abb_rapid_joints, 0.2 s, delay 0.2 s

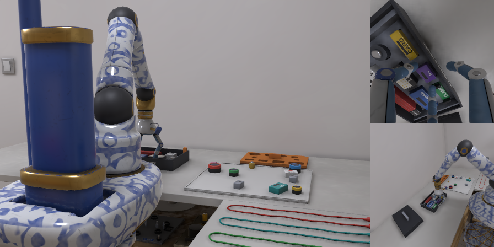R joints -22 38 -10 106 14 39 -115, 498 120 46, -2 4 -100, -46 89 5, 65, tips 0 -41 147, 35 21 146, -35 20 147. Torso joints 526. Base. Camera -862 -522 401, 93 32 -15, 33 -94 -1
MoveAbsJ [-21.7,37.6,-10.0,105.7,13.9,38.7,-114.7], vmax, fine, tool0;
g_MoveTo 65.3;
Set_thumb [0.0,-40.7,146.6];
Set_index [35.2,20.6,146.1];
Set_middle [-34.9,20.4,146.7];
Set_torso [526.5];
Set_base [0.0,0.0,0.0];

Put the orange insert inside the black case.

MoveAbsJ [-31.3,33.3,-19.4,106.5,17.5,39.3,-87.2], vmax, fine, tool0;
g_MoveTo 72.4;
Set_thumb [0.0,-41.9,146.6];
Set_index [36.4,21.2,146.7];
Set_middle [-36.1,20.4,146.7];
Set_torso [527.3];
Set_base [0.2,-0.2,0.0];
